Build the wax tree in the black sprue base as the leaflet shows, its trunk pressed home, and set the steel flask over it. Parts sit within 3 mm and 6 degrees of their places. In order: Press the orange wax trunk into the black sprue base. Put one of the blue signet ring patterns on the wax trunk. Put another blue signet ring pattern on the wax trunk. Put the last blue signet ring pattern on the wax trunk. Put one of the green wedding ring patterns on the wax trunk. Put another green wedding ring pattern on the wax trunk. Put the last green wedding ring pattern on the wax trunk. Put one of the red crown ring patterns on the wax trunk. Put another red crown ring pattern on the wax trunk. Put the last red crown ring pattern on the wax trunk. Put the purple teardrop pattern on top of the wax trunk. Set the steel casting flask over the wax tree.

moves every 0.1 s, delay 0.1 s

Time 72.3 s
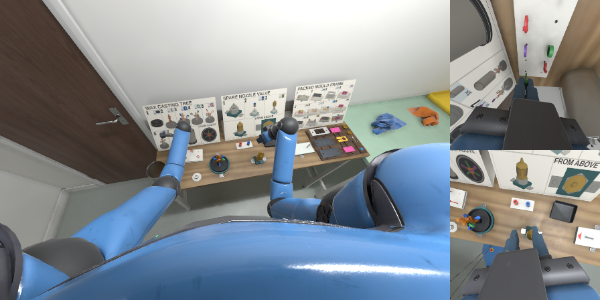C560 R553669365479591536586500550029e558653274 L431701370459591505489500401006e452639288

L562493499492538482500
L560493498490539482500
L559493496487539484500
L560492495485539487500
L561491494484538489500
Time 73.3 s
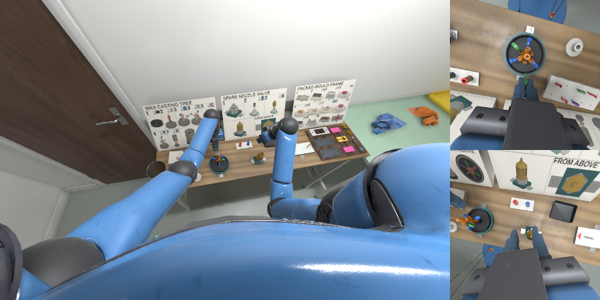C560 R553669365479591536586500550029e558653273 L492695364503598480402499480006e468627299

hold
hold
hold
hold
hold
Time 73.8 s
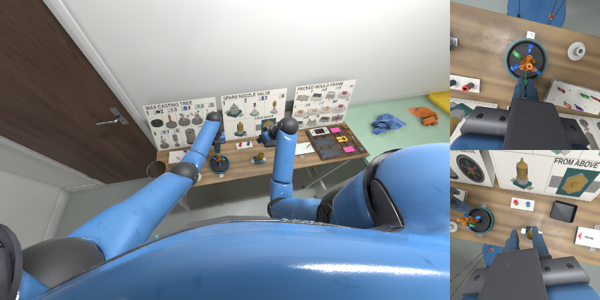C560 R553669365479591536586500550029e558653274 L494697362504598479402500481006e469628298

hold
L500499500
hold
hold
hold
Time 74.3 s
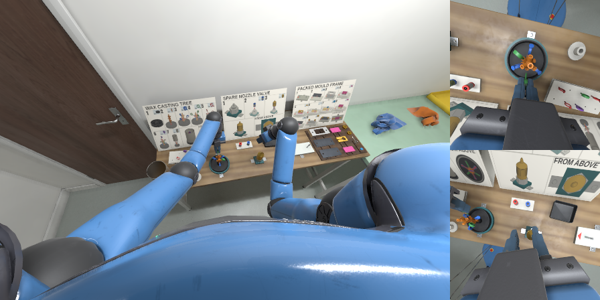C560 R553669365479591536586500550029e558653274 L494696362504598479402500481006e469628299

L501503498
L502506495
L501506494
L501504495
L501505495
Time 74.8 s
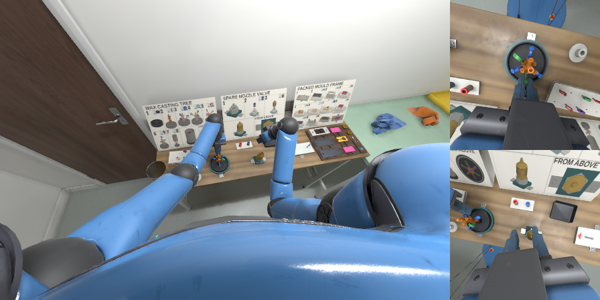C560 R553669365479591536586500550029e558653274 L494699361504598479402500481006e469629297

L501507493
L501507494
hold
hold
hold
